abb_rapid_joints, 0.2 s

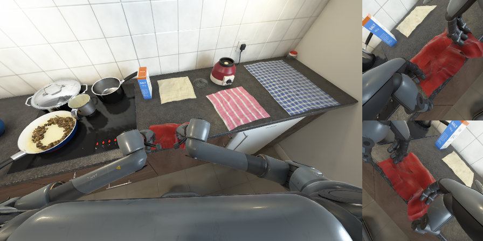R joints 19 39 -61 129 15 -82 50, 395 -25 941, -16 -7 -98, 89 42 -18, 49, tips 17 14 124, 27 80 125, 6 80 125, -16 81 121. L joints 3 54 -51 138 7 -80 66, 379 141 936, -15 0 -99, -99 2 15, 50, tips 16 -14 124, 27 -80 125, 6 -81 125, -16 -80 121. Torso joints 776. Base. Head -2 55. Camera 122 -3 1520, 57 -2 -82, -3 -100 0
T_ROB_R: MoveAbsJ [19.2,38.6,-61.0,128.6,14.7,-81.8,50.2], vmax, fine, tool0;
T_ROB_R: g_MoveTo 49.4;
T_ROB_R: Set_thumb [17.1,14.1,123.5];
T_ROB_R: Set_index [26.5,79.8,124.5];
T_ROB_R: Set_middle [5.6,80.1,124.6];
T_ROB_R: Set_ring [-15.6,80.9,121.0];
T_ROB_L: MoveAbsJ [2.6,53.7,-51.2,137.8,7.0,-79.9,66.5], vmax, fine, tool0;
T_ROB_L: g_MoveTo 50.0;
T_ROB_L: Set_thumb [16.4,-13.9,123.8];
T_ROB_L: Set_index [26.6,-80.1,125.1];
T_ROB_L: Set_middle [5.6,-80.5,125.0];
T_ROB_L: Set_ring [-15.6,-80.3,121.2];
Set_torso [776.1];
Set_base [0.0,0.0,0.0];
Set_head [-1.9,55.1];

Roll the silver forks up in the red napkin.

T_ROB_R: MoveAbsJ [18.7,38.4,-61.7,127.5,13.7,-80.5,50.3], vmax, fine, tool0;
T_ROB_R: g_MoveTo 49.6;
T_ROB_R: Set_thumb [17.2,13.8,123.5];
T_ROB_R: Set_index [26.7,79.9,124.5];
T_ROB_R: Set_middle [5.6,79.9,124.6];
T_ROB_R: Set_ring [-15.8,81.4,121.0];
T_ROB_L: MoveAbsJ [2.2,53.1,-51.9,136.5,5.8,-78.8,66.7], vmax, fine, tool0;
T_ROB_L: g_MoveTo 50.2;
T_ROB_L: Set_thumb [16.4,-13.6,123.8];
T_ROB_L: Set_index [26.1,-80.4,125.1];
T_ROB_L: Set_middle [5.6,-80.6,125.0];
T_ROB_L: Set_ring [-15.2,-79.8,121.3];
Set_base [-0.1,0.0,0.0];
